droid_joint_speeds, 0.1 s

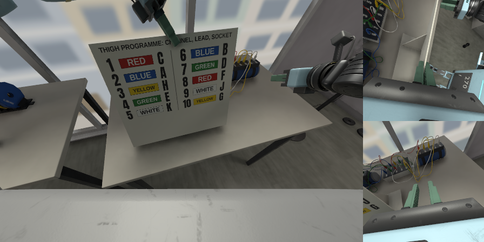R joints 140 76 -112 125 51 -52 -121, 564 -351 1042, 81 6 -58, 8 -100 0, 25. L joints 141 16 -102 58 -34 83 -27, 574 19 1157, -18 -56 -81, -89 -25 37, 3. Torso joints 407. Base. Head 0 54. Camera 187 0 1303, 59 0 -81, 0 -100 0

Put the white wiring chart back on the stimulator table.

[0.00, 0.00, 0.00, -0.01, 0.01, 0.01, -0.01, 0.78, -0.13, 0.02, -0.02, 0.12, -0.08, -0.17, -0.02, 0.97, -0.001, 0.000, 0.000, 0.00, 0.00, 0.00]
